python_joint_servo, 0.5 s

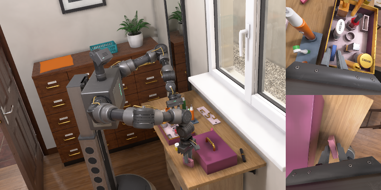R joints 109 40 -127 92 -65 14 -1, 556 -364 903, 0 0 -100, -61 -79 0, 25. L joints 104 29 -121 117 -32 -7 -76, 500 76 911, 18 -50 -85, -93 -36 1, 20. Torso joints 707. Camera 603 -1687 2047, -16 87 -47, 98 10 -15
right.servo_j([1.901, 0.691, -2.212, 1.605, -1.138, 0.241, -0.026])
right.gripper.move(0.025)
left.servo_j([1.813, 0.513, -2.115, 2.043, -0.556, -0.126, -1.334])
left.gripper.move(0.020)
torso.move(0.707)

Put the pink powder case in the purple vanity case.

right.servo_j([1.905, 0.690, -2.210, 1.611, -1.141, 0.241, -0.020])
right.gripper.move(0.000)
left.servo_j([1.944, 0.604, -2.091, 2.120, -0.588, 0.030, -1.281])
torso.move(0.706)
